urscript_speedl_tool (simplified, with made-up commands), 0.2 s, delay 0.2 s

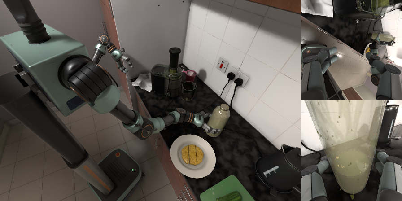R 376 767 503, 96 18 -19, -19 0 -98, 82, tips 0 -51 145, 12 47 147, -12 47 147. L -182 583 860, 58 75 -32, 64 -67 -39, 70, tips 0 44 145, 12 -43 147, -12 -43 147. Camera 1770, -3 73 68, 100 4 0

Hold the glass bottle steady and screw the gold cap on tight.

right: speedl(in_tool([-0.025, -0.002, 0.005, 0.00, 0.00, 0.00]), a=5)
right: rq_move(119)
right: set_thumb([0.000, 0.000, 0.000])
right: set_index([0.000, 0.000, 0.000])
right: set_middle([0.000, 0.000, 0.000])
left: speedl(in_tool([0.000, 0.000, 0.000, 0.00, 0.00, 0.00]), a=5)
left: rq_move(112)
left: set_thumb([0.000, 0.000, 0.000])
left: set_index([0.000, 0.000, 0.000])
left: set_middle([0.000, 0.000, 0.000])
